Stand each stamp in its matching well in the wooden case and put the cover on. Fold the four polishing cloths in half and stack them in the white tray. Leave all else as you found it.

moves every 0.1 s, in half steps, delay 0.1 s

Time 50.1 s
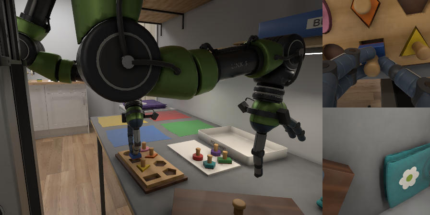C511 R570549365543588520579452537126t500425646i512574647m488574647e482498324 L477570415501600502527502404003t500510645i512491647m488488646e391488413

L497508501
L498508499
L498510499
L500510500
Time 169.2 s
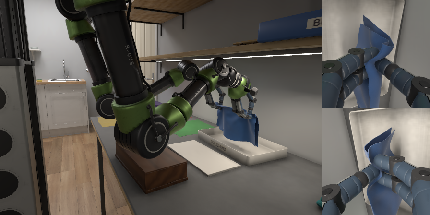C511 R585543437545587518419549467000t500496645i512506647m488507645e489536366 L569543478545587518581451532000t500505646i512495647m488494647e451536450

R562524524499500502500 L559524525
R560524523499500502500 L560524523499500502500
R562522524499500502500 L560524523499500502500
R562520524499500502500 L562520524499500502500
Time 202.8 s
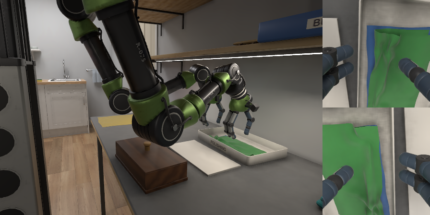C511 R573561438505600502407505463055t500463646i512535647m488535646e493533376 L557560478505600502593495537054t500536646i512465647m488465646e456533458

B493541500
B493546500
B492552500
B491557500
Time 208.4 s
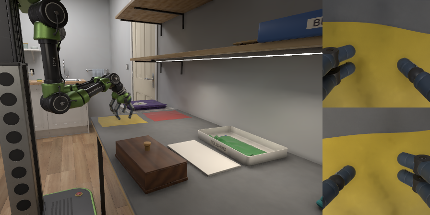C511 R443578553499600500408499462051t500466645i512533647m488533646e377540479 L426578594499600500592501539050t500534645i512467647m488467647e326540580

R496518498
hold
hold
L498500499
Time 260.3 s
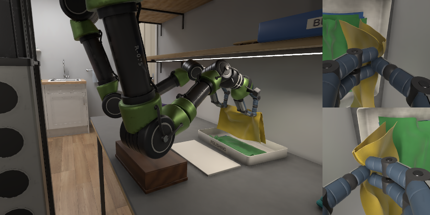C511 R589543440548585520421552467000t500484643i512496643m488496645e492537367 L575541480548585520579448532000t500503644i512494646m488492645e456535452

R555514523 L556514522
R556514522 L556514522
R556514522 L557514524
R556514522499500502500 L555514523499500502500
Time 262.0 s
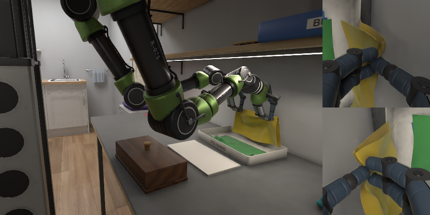C511 R609549448547586519420550467000t500484643i512496643m488496645e505531376 L595547488546586520580450533000t500503644i512494646m488492645e472527456

R489512495 L489514495
R485518494498500504500 L485518494498500504500
R482524492498500504500 L483524493497500503500
R480526491498500506500 L480526491497500503500
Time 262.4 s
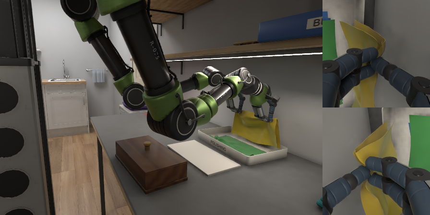C511 R607551448545587519419549467000t500484643i512496643m488496645e504531375 L594549488545587519581451533000t500503644i512494646m488492645e471528456

R477528492 L477528492498500504500
R475526492498500504500 L475528492498500504500
R475526492498500504500 L476526490498500506500
R474524489498500504500 L474526489
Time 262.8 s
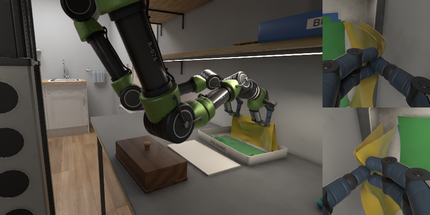C511 R604556447543588518418547466000t500484643i512496643m488496645e502533374 L590554487544588518582453534000t500503644i512494646m488492645e468530455

R474526489498500504500 L474526489498500504500
R474524489498500504500 L474524489498500504500
R474524489498500504500 L474524489498500504500
R472524488498500504500 L472524488498500504500
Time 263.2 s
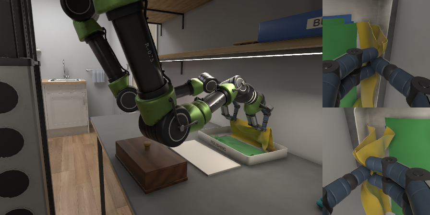C511 R600560445541590517417545466000t500484643i512496643m488496645e499534371 L586559485541590517583455534000t500503644i512494646m488492645e464532454

R472524488500500504500 L472524488498500504500
R472522488500500504500 L472524488498500504500
R472522488498500504500 L472524488498500504500
R472522488498500504500 L474522489498500504500
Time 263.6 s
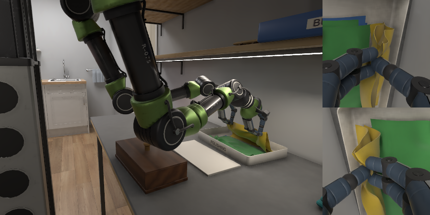C511 R595564443539591517416542466000t500484643i512496643m488496645e496535369 L582563483539591516584457535000t500503644i512494646m488492645e461533453

R472524488498500504500 L472522488498500504500
R472524488498500504500 L472522490498500504500
R472520490498500504500 L471522487498500504500
R470520489498500504500 L471522487498500504500
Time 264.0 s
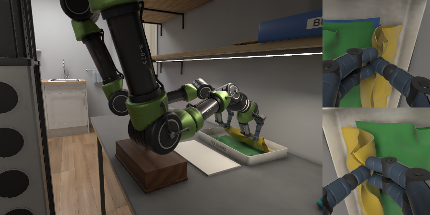C511 R591568441537591516415540465000t500484643i512496643m488496645e493537367 L578567481538591515584459535000t500503644i512494646m488492645e457535452

R470520489498500504500 L471522487498500504500
R471518487498500504500 L471520487498500504500
R471518487498500504500 L469520487498500504500
R469518487498500504500 L471518487498500504500
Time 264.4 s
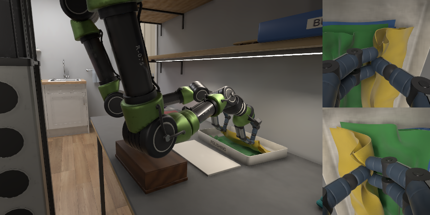C511 R586572440535592515415538465000t500484643i512496643m488496645e490538364 L573571479536592514585462535000t500503644i512494646m488492645e453536452

R472516488498500504500 L472514488498500504500
R476512490498500504500 L476512490498500504500
R482510492 L482508492
R487506495 L487506495
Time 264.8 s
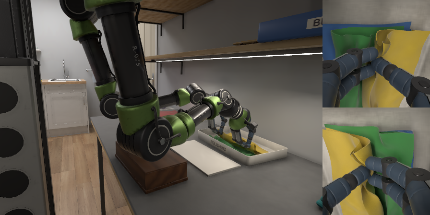C511 R582574438533593514414536465000t500484643i512496643m488496645e488538362 L569573478534593513586464536000t500503644i512494646m488492645e450537451

hold
hold
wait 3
R493496497 L493498497502500501500
R489494495500498500500 L487494495502498501500
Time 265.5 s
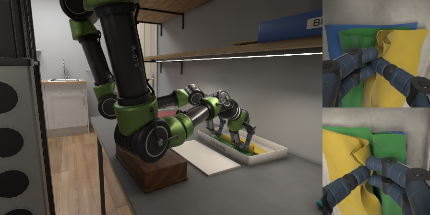C511 R581575437533593514414536465000t500484643i512496643m488496645e487538362 L568574477533593513586464536000t500503644i512494646m488492645e449537451

R485490494 L483492493
R485488494501498498500 L483488493501498498500
R483486493 L483486493502500496500
R483486493m500487492 L485484494t500480487i500518491
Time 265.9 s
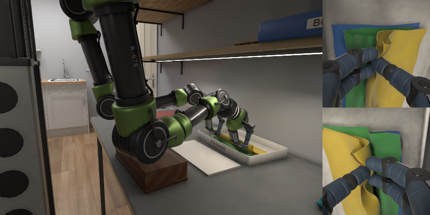C511 R579574436533593514414536464000t500484643i512496643m488496645e485539360 L566573476533593514586464536000t500503644i512494646m488492645e446538450

R485482494501500498500t500512496i500498498m500496496 L485482494t500489492i500511494m500509495
R485482494t500501500i500513502m500513501 L485482494500500500500t500506499i500496499m500496500
R485480494t500493502i500523503m500524502 L485480494t500516501i500486500m500487501
R483480493t500490503i500522503m500524502 L483480493t500519502i500484501m500484502
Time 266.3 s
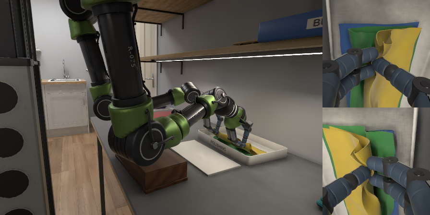C511 R577571436534593515414537464000t500486643i512502644m488501644e484539359 L563570475534593515585463536000t500505643i512492645m488492645e444538450

R486476492498500504500t500491503i500518502m500518502 L483476493498500504500t500517502i500486501
R485474494497500507500i500508501m500508501 L485476494497500507500t500509501i500493501m500494501
R487472495495500511500t500499500 L487474495495500513500t500503500i500498500m500499500
R489472495494500515500t500497500i500504500m500504500 L489474495494500515500t500504500i500496500m500496500
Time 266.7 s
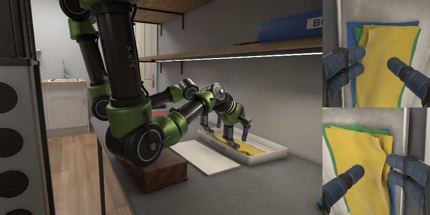C511 R575568434532594514414535464028t500476646i512522647m488522647e484539359 L561567474532594514586465536029t500523645i512478646m488478647e444538450

R491474496492500518500t500488500i500512500m500512500 L493474497492500518500t500512500i500488500m500488500
R493474497491500520500t500485500i500516500m500516500 L494476498491500520500t500515500i500485500m500485500
R494476498491500522500 L496478498491500522500
R498478499491500522500 L498482499491500522500i500493500
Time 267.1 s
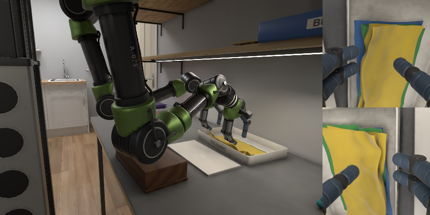C511 R573564434523597510411525462051t500465646i512533647m488533647e488538363 L560563474523597510589475538051t500535645i512467647m488467647e450537451

R502482501488500523500 L502486501491500522500
R504486502491500522500 L504488502491500522500
R506490502491500520500 L506492502491500520500m500499500
R506494502494500515500 L504494502493500517500
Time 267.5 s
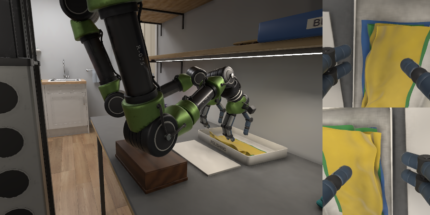C511 R573561434510599504408511461060t500461645i512538647m488538647e494536368 L560561474510599504592489539059t500539645i512463647m488463647e458534452

R502496501496500509500
L500496500
L498498499
hold
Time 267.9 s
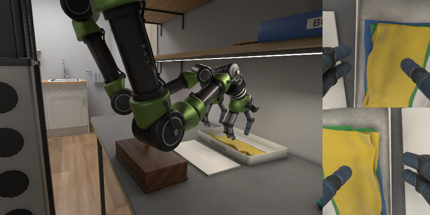C511 R574561434505600502408505461060t500461645i512538647m488538647e496535370 L560560474505600502592495539059t500539645i512462647m488462647e461533453

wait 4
R500498500
hold
hold
hold
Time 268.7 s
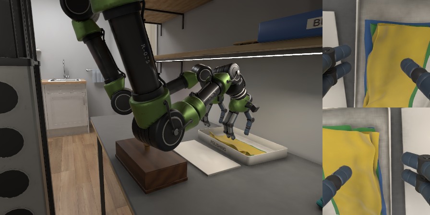C511 R574561434505600502408505461060t500461645i512538647m488538647e496535370 L560560474505600502592495539059t500539645i512462647m488462647e461533453

R502502501 L502502501
R507504503499500502500 L505504504
R516508504 L511508509501498503500
R524510506 L518512514
R529516508499500502500 L523514518498498504500
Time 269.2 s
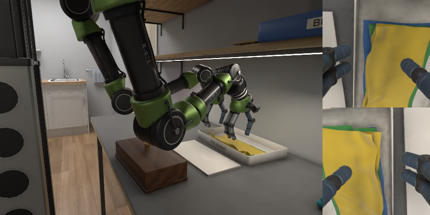C511 R576562435504600502408504461060t500461645i512538647m488538647e498534371 L562561475504600502592496539059t500539645i512462647m488462647e463532453

R534516508498500504500 L526518520
R535516509 L526518520498498504500
R535516509498500504500 L526518520
R535518510 L526518520499498502500
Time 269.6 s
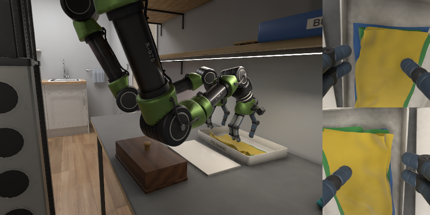C511 R581565436502600501408502461060t500461645i512538647m488538647e502532374 L566565478502600501592498540059t500539645i512462647m488462647e467530455

R535518510498500504500 L526516520499498502500
R535518509 L526518520498496504500
R532520507498500504500 L523522518498496504500
R524526504 L515528515
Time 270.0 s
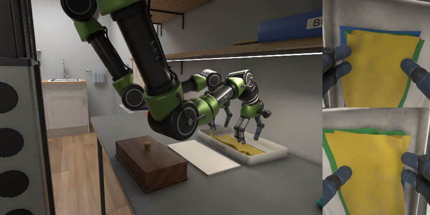C511 R587568438500600500408500461060t500461645i512538647m488538647e507530376 L571568482500600500591500542059t500539645i512462647m488462647e472527457

R513532501499500502500 L503532508
R498534495 L492532499
R484532491 L483530493500500500500
R479528489 L481528490
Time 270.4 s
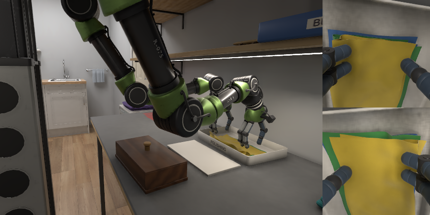C511 R590572438498600499408498461060t500461645i512538647m488538647e508529377 L572572483499600500591501542059t500539645i512462647m488462647e472527457

R481522490 L482522490
R484518491 L485516494
R489512495 L489512495
R493506497
